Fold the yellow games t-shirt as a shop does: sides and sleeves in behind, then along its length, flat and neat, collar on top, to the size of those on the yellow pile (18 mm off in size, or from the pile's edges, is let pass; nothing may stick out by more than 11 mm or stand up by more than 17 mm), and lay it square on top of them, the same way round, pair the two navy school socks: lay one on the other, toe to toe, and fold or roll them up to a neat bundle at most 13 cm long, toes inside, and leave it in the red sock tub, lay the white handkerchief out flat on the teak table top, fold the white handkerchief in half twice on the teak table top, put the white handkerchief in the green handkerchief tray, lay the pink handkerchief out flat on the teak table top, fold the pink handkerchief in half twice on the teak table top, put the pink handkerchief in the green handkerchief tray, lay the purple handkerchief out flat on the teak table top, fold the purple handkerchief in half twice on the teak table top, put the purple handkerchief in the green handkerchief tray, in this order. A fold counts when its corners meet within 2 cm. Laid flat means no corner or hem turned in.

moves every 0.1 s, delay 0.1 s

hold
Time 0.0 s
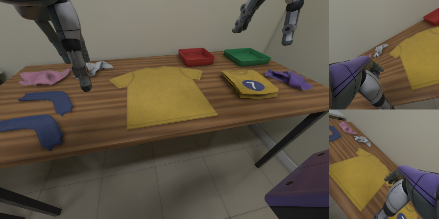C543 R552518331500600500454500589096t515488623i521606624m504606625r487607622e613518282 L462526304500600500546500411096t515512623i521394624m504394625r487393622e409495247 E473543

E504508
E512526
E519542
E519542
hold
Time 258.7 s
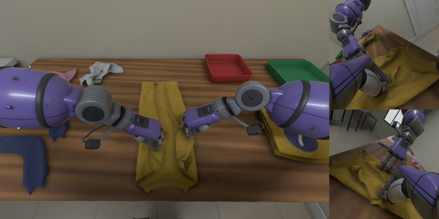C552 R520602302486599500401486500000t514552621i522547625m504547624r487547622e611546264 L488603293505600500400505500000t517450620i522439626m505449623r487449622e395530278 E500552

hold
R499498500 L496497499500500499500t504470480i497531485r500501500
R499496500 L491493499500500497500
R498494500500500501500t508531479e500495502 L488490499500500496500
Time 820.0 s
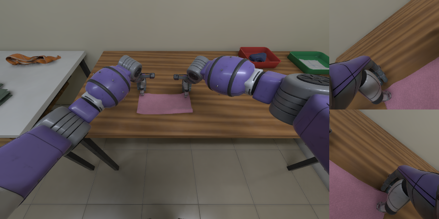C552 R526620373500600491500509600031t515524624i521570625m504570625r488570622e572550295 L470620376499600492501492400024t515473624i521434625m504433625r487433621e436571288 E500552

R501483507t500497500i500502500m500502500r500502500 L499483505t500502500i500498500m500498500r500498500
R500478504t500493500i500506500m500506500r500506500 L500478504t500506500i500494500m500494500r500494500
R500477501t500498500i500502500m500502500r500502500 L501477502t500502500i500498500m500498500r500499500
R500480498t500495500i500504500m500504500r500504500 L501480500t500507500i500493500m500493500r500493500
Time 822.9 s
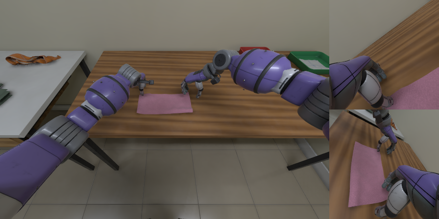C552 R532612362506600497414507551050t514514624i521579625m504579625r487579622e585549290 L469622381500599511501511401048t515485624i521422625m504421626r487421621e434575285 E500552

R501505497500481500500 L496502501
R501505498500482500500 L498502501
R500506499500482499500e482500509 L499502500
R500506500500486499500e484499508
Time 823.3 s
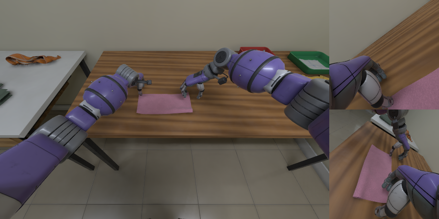C552 R532614361506600498403506525050t514514624i521579625m504579625r487579622e580551292 L467622382500599511501511401048t515485624i521422625m504421626r487421621e433575285 E500552

R500506501500492500500
R500507500500495500500 L499498500
R500507500500496500500 L498493500
R500507500500496500500 L495485500e491494501
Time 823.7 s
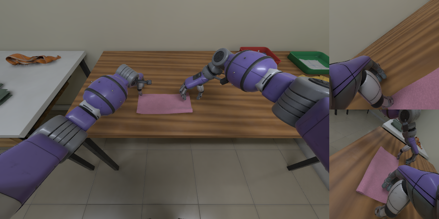C552 R532617361506600499401507510050t515514624i521579625m504579625r487579622e575552294 L467622381500599510501510401048t515484624i521422625m504421626r487421621e433575285 E500552

R500507500500496500500 L492479498e486493501
R500507500500496499500 L488474495
R500507500500496499500 L484473491
R499506500500497500500 L483475489
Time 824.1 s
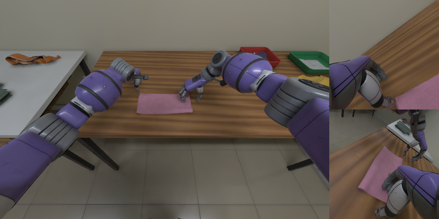C552 R533620360507600500400507504050t515514624i521579625m504579625r487579622e571553295 L463614380500599511501511401048t515485624i521422625m504421626r487421621e427573284 E500552

R500506499500497500500 L484482489
R500504500 L491490493
L497497498
hold
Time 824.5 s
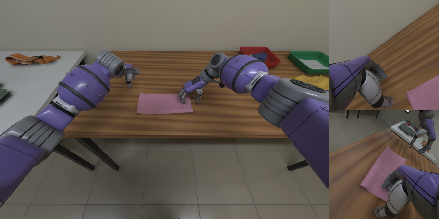C552 R532622360507600500400507499050t515514624i521579625m504579625r487579622e568554295 L457606376500599511501511401048t515485624i521422625m504421626r487421621e420572282 E500552

R501500500
hold
L500500499
R500501500 L496498497500501500500
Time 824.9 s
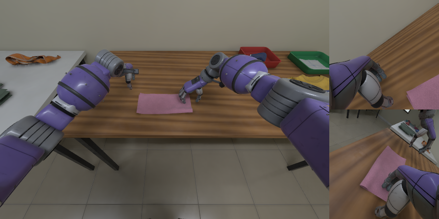C552 R533622360507600500400507500050t515514624i521579625m504579625r487579622e568554295 L457606376500599511501511401048t515485624i521422625m504421626r487421621e420572282 E500552

R501502499500501500500 L492497494
R501502494500505500500 L489496491499502500500
R500502488500510500500 L487495490
R498502484499512500500 L486493488499502500500
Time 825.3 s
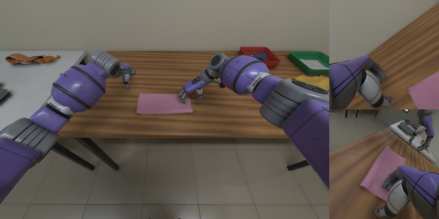C552 R533622360507600500400507503050t514514624i521579625m504579625r487579622e571554294 L454605374500599510499510401048t515485624i521422625m504421626r487421621e417572280 E500552

R497502481499513500500 L483492487498503500500
R494502481500514500500e528497486 L481492485498503500500
R492502480500515500500i500501500 L480491484498503500500
R490502480499515500500 L479491483498503500500
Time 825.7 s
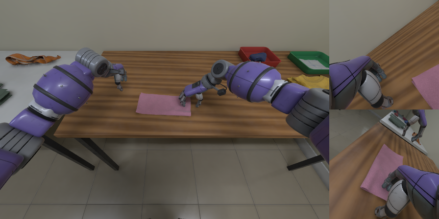C552 R531623353507600499403507522050t514514624i521579625m504579625r487579622e585555288 L447601368500600509495509400048t515485624i521422625m504421626r487421621e409571276 E500552

R488502479499515500500m501501501 L478491483498503501500
R486502479499515500500i501501501 L478491483498503500500
R484502479499516500500 L476490482498503500500t500501500
R482502479499517500500 L475490481498503500500
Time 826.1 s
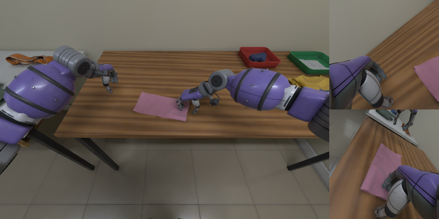C552 R526623345506600497410507543050t515514624i521579625m504579625r487579622e592553284 L438598361500600506491506401048t515485624i521422625m504421626r487421621e401568269 E500552

R480503479500517500500i501502500m500502500 L476490481498504500500
R478503479500517500500 L477490482498504500500
R477502480499517499500i500502500e495506502 L478490482498503500500
R476502482499517499500 L479491483498503500500e481484483
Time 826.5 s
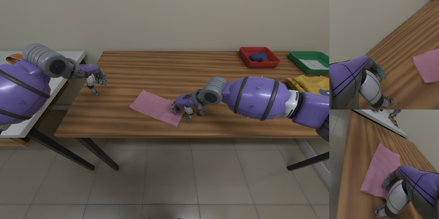C552 R518623336505600496423506564051t515514624i521579626m504580625r487579622e594553282 L428593353500600504485504401049t515485624i521422625m504421626r487421621e392564262 E500552

R475502483499517500500 L480491484498503500500i500499500m500499500r500499500
R474502483499517500500 L480491486499503500500
R474502484500517500500 L482492486499503500500
R475502487500517499500m499500501 L485494488498502500500
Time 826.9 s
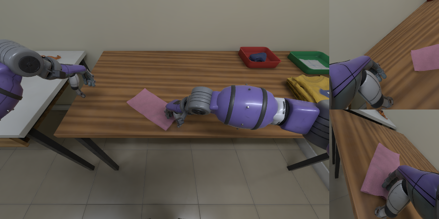C552 R508622329504600494442507581051t515514624i521580626m504580625r487579622e589558284 L419589346500600502481502402049t515485624i521421625m504421626r487420621e384557254 E500552

R475502488499517499500 L486494489
R477502489499516500500i500500499m500499500 L488496491499502500500
R477502489500516500500 L490496493
R478502491500515499500e472511506 L495498496
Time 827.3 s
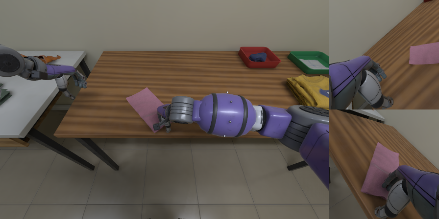C552 R498622324502600494463507593051t515514624i521580626m503580625r487579622e580565286 L413587341500600501478500402050t515485624i521421625m504420626r487420621e381553249 E500552

R479501492499515499500e472509506
R482501494499514500500i500499501e473509504 L500500500
R484501495500513500500e475509502
R485502496500512500500e476508502
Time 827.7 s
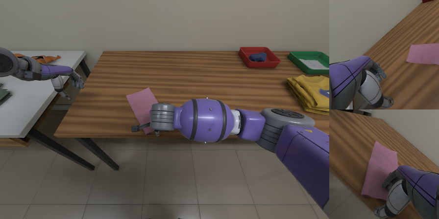C552 R489623321501600493484507599051t515514624i521580625m504579625r487579622e568570288 L412586339500600500478500403050t515485624i521421625m504420626r487420621e380551247 E500552

R486502496501512500500
R492504493505507499500
R497505489510502499500i500501500
R500506487514500500500
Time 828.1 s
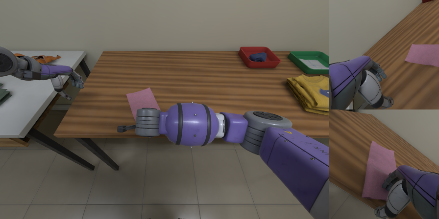C552 R484623319500600497500503600051t515514624i521579626m504579625r487579622e560573288 L412586339500600500478500403050t515485624i521421625m504420626r487420621e380551247 E500552

R501507487516500500500
R501507489516500500500
R501507489516500500500e497508493
R501507489517500500500e495508493
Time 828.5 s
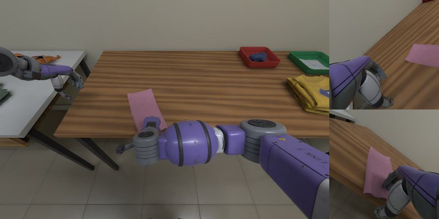C552 R484624315500598519500481598052t515514624i521580626m504581625r487579622e560577284 L412586339500600500478500403050t515485624i521421625m504420626r487420621e380551248 E500552

R501508490518500499500m500498501e494510492
R500508492518500499500m500497500
R500508493518500500500e494515487
R500507493518500500500e496518482
